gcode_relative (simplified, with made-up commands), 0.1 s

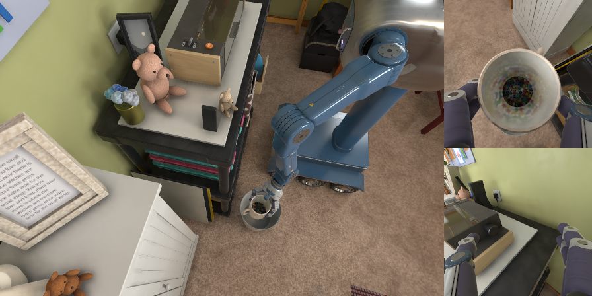R 668 -239 1122, 68 66 -33, 68 -73 -7, 126, tips 0 -75 146, 12 74 147, -12 74 147. L 327 572 487, 28 50 -82, 88 -48 1, 82, tips 0 51 146, 12 -48 146, -12 -48 146. Camera 416 863 1628, 12 -42 -90, -97 -24 -2

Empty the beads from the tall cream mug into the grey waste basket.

T1 G91 G1 X-0.1 Y-0.3 Z0.0
T2 G91 G1 X-0.1 Y0.7 Z-8.6 A0.0 B0.0 C0.0 S67.2
